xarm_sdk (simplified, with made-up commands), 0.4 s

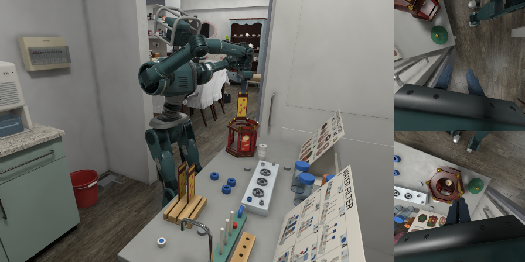R 417 126 1163, 0 0 -100, -65 76 0, 4. L 290 340 1183, 0 0 -100, -94 34 0, 36. Base. Camera 982 -1076 1436, -55 75 -37, 80 60 1
right.set_servo_cartesian([416.8, 126.2, 1162.7, -179.8, 0.0, -139.1])
right.set_gripper_position(30)
left.set_servo_cartesian([289.9, 340.1, 1182.8, -179.9, 0.1, -110.0])
left.set_gripper_position(276)
base.move(0.0, 0.0, 0.0)

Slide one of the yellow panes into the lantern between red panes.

right.set_servo_cartesian([415.4, 125.9, 1148.0, -179.8, 0.2, -139.4])
right.set_gripper_position(0)
base.move(0.1, -0.2, 0.0)
